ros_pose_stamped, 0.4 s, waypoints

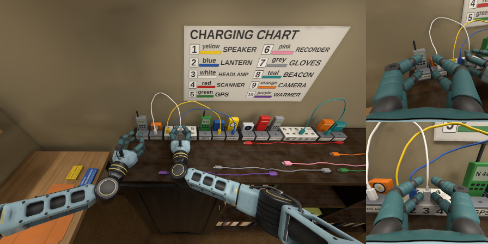R 622 14 68, 100 2 2, 2 -100 3, 13, tips 19 -14 131, 19 15 131, -19 16 131, -19 -15 132. L 535 196 115, 99 -17 -2, -17 -98 -11, 18, tips 19 17 131, 19 -17 131, -19 -17 131, -19 17 132. Base. Head 0 43. Camera 137 2 577, 73 0 -68, 0 -100 0
right_pose: {position: {x: 0.6222, y: 0.0140, z: 0.0682}, orientation: {x: 0.699, y: 0.015, z: 0.715, w: 0.004}}
right_gripper: {position: 0.0131}
right_thumb: {thumb_x: 0.0189, thumb_y: -0.0140, thumb_z: 0.1313}
right_index: {index_x: 0.0186, index_y: 0.0153, index_z: 0.1312}
right_middle: {middle_x: -0.0186, middle_y: 0.0156, middle_z: 0.1314}
right_ring: {ring_x: -0.0186, ring_y: -0.0153, ring_z: 0.1317}
left_pose: {position: {x: 0.5346, y: 0.1959, z: 0.1152}, orientation: {x: 0.707, y: -0.101, z: 0.700, w: 0.019}}
left_gripper: {position: 0.0176}
left_thumb: {thumb_x: 0.0189, thumb_y: 0.0172, thumb_z: 0.1309}
left_index: {index_x: 0.0186, index_y: -0.0166, index_z: 0.1313}
left_middle: {middle_x: -0.0186, middle_y: -0.0173, middle_z: 0.1312}
left_ring: {ring_x: -0.0186, ring_y: 0.0174, ring_z: 0.1315}
base: {forward: 0.0000, left: 0.0000, turn_left: 0.000}
head: {pan: 0.001, tilt: 0.750}

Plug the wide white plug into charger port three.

right_pose: {position: {x: 0.5681, y: 0.0080, z: 0.0737}, orientation: {x: 0.700, y: 0.014, z: 0.714, w: 0.005}}
right_gripper: {position: 0.0124}
right_thumb: {thumb_x: 0.0189, thumb_y: -0.0143, thumb_z: 0.1314}
right_index: {index_x: 0.0186, index_y: 0.0142, index_z: 0.1312}
right_middle: {middle_x: -0.0186, middle_y: 0.0144, middle_z: 0.1309}
right_ring: {ring_x: -0.0186, ring_y: -0.0143, ring_z: 0.1314}
left_pose: {position: {x: 0.5338, y: 0.2072, z: 0.1183}, orientation: {x: 0.703, y: -0.273, z: 0.655, w: 0.043}}
left_gripper: {position: 0.0173}
left_index: {index_x: 0.0186, index_y: -0.0166, index_z: 0.1309}
left_middle: {middle_x: -0.0186, middle_y: -0.0169, middle_z: 0.1312}
left_ring: {ring_x: -0.0186, ring_y: 0.0170, ring_z: 0.1308}
base: {forward: 0.0000, left: 0.0001, turn_left: 0.000}
head: {pan: 0.002, tilt: 0.750}
